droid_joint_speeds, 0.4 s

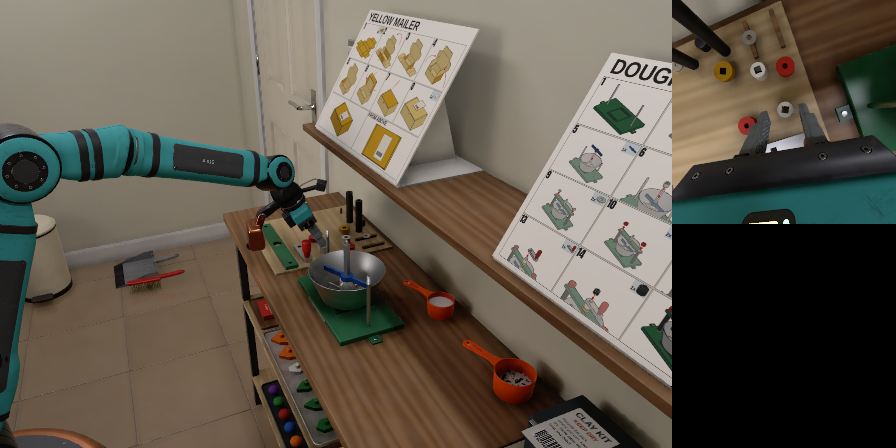R joints -26 17 95 -18 43 -143, 843 320 53, 49 -1 -87, -1 -100 0, 41. Base. Camera 557 -900 722, 23 86 -45, 96 -27 -2

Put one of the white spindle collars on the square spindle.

[0.01, 0.05, 0.02, -0.02, -0.07, 0.01, 0.63, 0.000, 0.000, 0.000]
